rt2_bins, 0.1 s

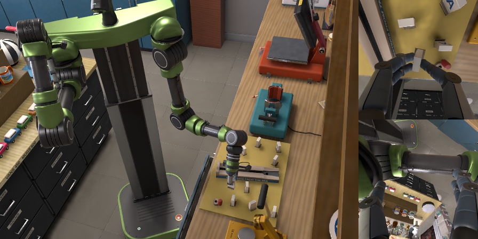R 229 -252 1617, 0 0 -100, 100 0 0, 126, tips 0 -75 146, 12 74 147, -12 74 147. L 458 378 970, 0 1 -100, 82 -57 0, 7, tips 0 10 144, 12 -13 147, -12 -15 146. Base. Camera 1437 -13 2437, -70 12 -70, 26 96 -8

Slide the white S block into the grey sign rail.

0 128 128 128 128 128 128 0 128 128 128 128 128 128 128 128 128 128 149 133 129 129 133 255 128 128 128 128 128 128 128 128 128 128 128 128
